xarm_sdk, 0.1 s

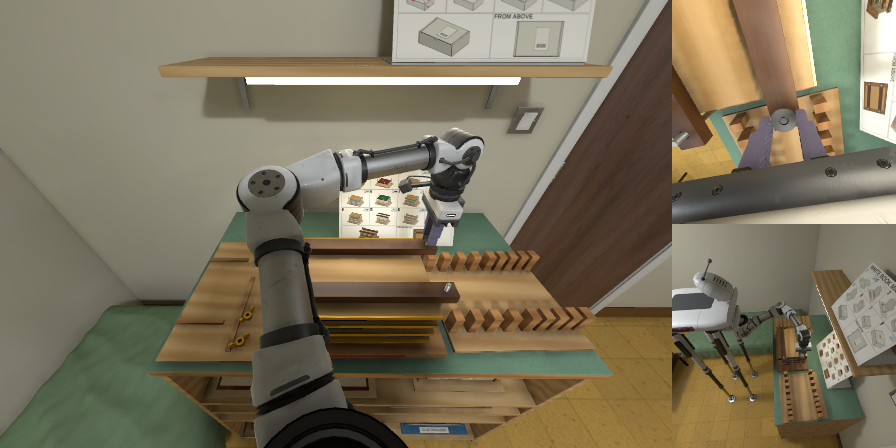R 696 -237 218, 0 0 -100, 100 -1 0, 29. Base. Head 0 39. Camera 256 0 613, 78 0 -63, 0 -100 0
arm.set_servo_cartesian([696.5, -236.6, 217.9, -179.9, 0.1, 89.2])
arm.set_gripper_position(221)
base.move(0.0, 0.0, 0.0)
head.move(0.0, 39.0)

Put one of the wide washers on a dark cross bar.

arm.set_servo_cartesian([696.5, -236.6, 211.9, -179.9, 0.2, 89.2])
arm.set_gripper_position(171)
